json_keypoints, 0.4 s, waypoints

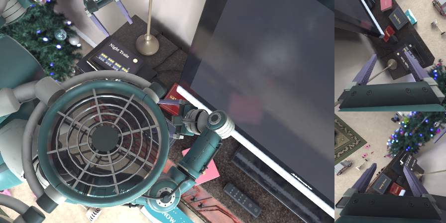R 326 -242 406, -18 70 -69, 81 51 30, 80. L 477 65 413, 17 -47 -87, -81 44 -39, 80. Camera 65 -383 1254, 32 14 -94, 64 -76 10
{"right": {"points": [347.5, -325.9, 489.0, 285.1, -267.0, 391.3, 366.0, -216.4, 421.3]}, "left": {"points": [456.6, 121.3, 517.0, 436.4, 86.9, 393.3, 517.4, 43.4, 432.6]}}

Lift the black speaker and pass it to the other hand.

{"right": {"points": [367.6, -329.9, 510.3, 316.1, -227.6, 448.8, 413.9, -216.6, 466.5]}, "left": {"points": [470.3, 35.3, 556.4, 467.8, -32.7, 445.6, 559.0, -29.0, 486.4]}}
